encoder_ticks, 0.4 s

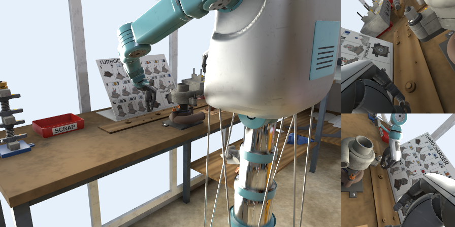R joints 22 52 -27 124 60 -70 -2, 398 -215 202, 0 0 -100, 70 72 0, 17, tips 15 25 124, 16 69 126, 6 44 74. L joints 65 16 -94 53 103 -35 -46, 531 52 48, 0 1 -100, -37 93 0, 1, tips 15 -35 124, 16 -59 125, 7 -43 68. Torso joints 455. Base. Camera -438 827 406, 70 -65 -30, -68 -73 0
2300,2644,1742,3454,2726,1253,2029,17,15,25,124,16,69,126,6,44,74,2787,2230,978,2646,3220,1651,1523,1,15,-35,124,16,-59,125,7,-43,68,455,0,0,2048

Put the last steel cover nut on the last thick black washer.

2299,2643,1741,3452,2725,1254,2028,17,15,24,124,16,69,126,6,44,75,2882,2426,894,3022,3148,1657,1656,0,16,-42,122,17,-52,123,7,-43,64,456,0,0,2048
